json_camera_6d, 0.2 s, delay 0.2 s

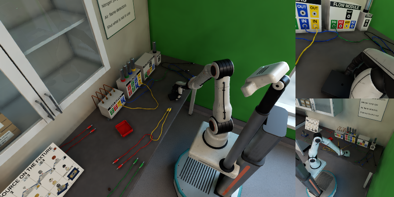R 250 -29 1617, -29 72 62, -26 -69 68, 45, tips 21 21 176, 21 112 178, 9 64 89, -15 61 79, -31 60 72. Base. Camera 2049, -7 -67 -73
{"arm": {"position": [0.250, -0.029, 1.617], "rotation": [-0.919, -0.032, -0.393, -0.265, -0.688, 0.675], "gripper": 0.045, "thumb": [0.021, 0.021, 0.176], "index": [0.021, 0.112, 0.178], "middle": [0.009, 0.064, 0.089], "ring": [-0.015, 0.061, 0.079], "little": [-0.031, 0.060, 0.072]}, "base": [0.000, 0.000, 0.000]}

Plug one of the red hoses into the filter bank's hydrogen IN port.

{"arm": {"position": [0.250, -0.029, 1.617], "rotation": [-0.919, -0.032, -0.393, -0.265, -0.688, 0.676], "gripper": 0.053, "thumb": [0.021, 0.015, 0.177], "index": [0.021, 0.118, 0.178], "middle": [0.009, 0.060, 0.101], "ring": [-0.015, 0.057, 0.089], "little": [-0.030, 0.056, 0.081]}, "base": [0.000, 0.000, 0.000]}
